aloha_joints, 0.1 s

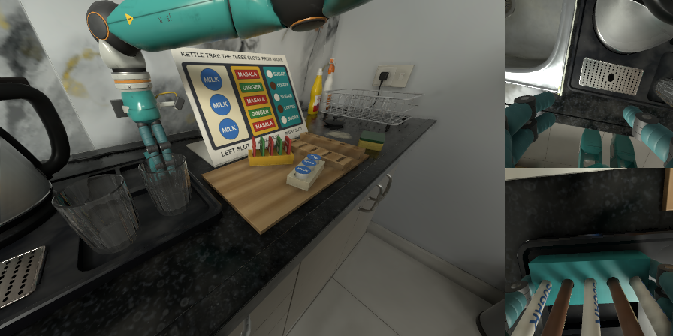R joints 89 29 -74 54 -94 84 42, 592 -100 37, 0 -1 -100, -100 -1 0, 104, tips 0 -60 147, 12 62 147, -12 62 147. L joints 133 72 -114 114 -63 72 -23, 410 207 219, 1 -1 -100, 19 -98 1, 70, tips 0 44 146, 12 -42 147, -12 -42 147. Torso joints 476. Base. Head -38 30. Camera 179 -56 214, 68 -53 -50, -62 -79 0
[2.316, 1.263, -1.984, 1.994, -1.093, 1.251, -0.405, 0.55, 0.000, 0.044, 0.146, 0.012, -0.042, 0.147, -0.012, -0.042, 0.147, 1.553, 0.511, -1.285, 0.938, -1.649, 1.466, 0.730, 0.83, 0.000, -0.060, 0.147, 0.012, 0.062, 0.147, -0.012, 0.062, 0.147, 0.476, 0.000, 0.000, 0.000, -0.663, 0.524]

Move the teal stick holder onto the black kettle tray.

[2.316, 1.264, -1.984, 1.994, -1.093, 1.251, -0.406, 0.56, 0.000, 0.045, 0.146, 0.012, -0.043, 0.147, -0.012, -0.043, 0.147, 1.552, 0.510, -1.282, 0.934, -1.643, 1.469, 0.725, 0.71, 0.000, -0.048, 0.149, 0.012, 0.051, 0.149, -0.012, 0.051, 0.149, 0.476, 0.000, 0.000, 0.000, -0.662, 0.523]
